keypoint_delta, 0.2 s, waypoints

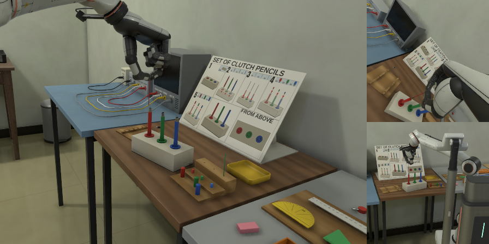R -80 167 851, 23 97 -6, 71 -12 69, 0, tips 25 56 154, 27 75 157, 9 63 94, -14 59 85, -31 58 76. Camera 388, 2 32 95, 100 -6 0

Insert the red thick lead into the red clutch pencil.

R501503499t501503499i501498498m500500500r500500500l500500501
